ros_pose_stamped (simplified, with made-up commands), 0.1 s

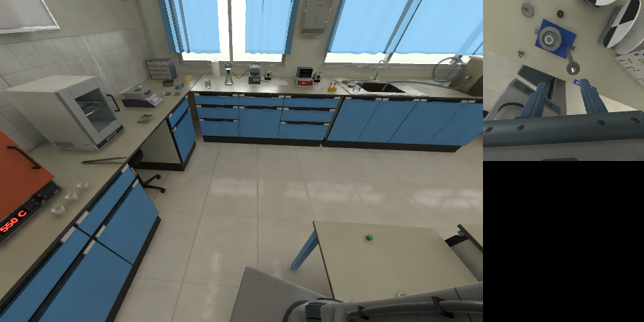R 71 -379 492, 1 -1 -100, -72 -70 1, 49. Base. Camera 4 178 843, 70 25 -67, 34 -94 0
pose: {position: {x: 0.0711, y: -0.3786, z: 0.4925}, orientation: {x: 0.921, y: -0.389, z: 0.005, w: 0.005}}
gripper: {position: 0.0491}
base: {forward: 0.0000, left: 0.0000, turn_left: 0.000}

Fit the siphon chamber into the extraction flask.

pose: {position: {x: 0.0701, y: -0.3787, z: 0.4925}, orientation: {x: 0.921, y: -0.389, z: 0.006, w: 0.005}}
base: {forward: -0.0462, left: 0.0000, turn_left: 0.001}
